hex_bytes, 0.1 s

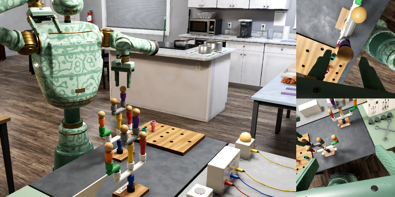R -461 141 1497, 47 78 -41, -65 0 -76, 110. L -127 415 1574, -1 100 0, -92 -1 39, 54. Base. Camera 781, 0 30 95, 100 -1 0

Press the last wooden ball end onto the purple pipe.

8008008008008008000007D18F579280080080082A800800800
